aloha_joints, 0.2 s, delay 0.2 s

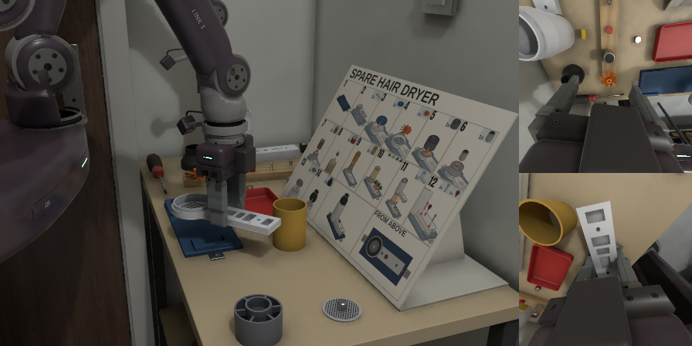R joints -35 33 11 105 -1 30 67, 384 32 71, 1 -1 -100, -52 -85 0, 42. L joints 30 12 20 114 0 34 -30, 344 354 134, 0 0 -100, 0 -100 0, 94. Torso joints 647. Base. Camera 411 -738 429, 3 93 -35, 100 -3 0
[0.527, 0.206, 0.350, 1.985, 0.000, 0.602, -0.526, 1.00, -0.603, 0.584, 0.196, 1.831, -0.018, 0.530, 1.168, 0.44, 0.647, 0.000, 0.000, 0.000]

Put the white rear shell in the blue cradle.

[0.527, 0.205, 0.350, 1.985, 0.000, 0.602, -0.527, 1.00, -0.789, 0.611, 0.186, 1.776, 0.005, 0.568, 1.869, 0.34, 0.647, 0.000, 0.000, 0.000]
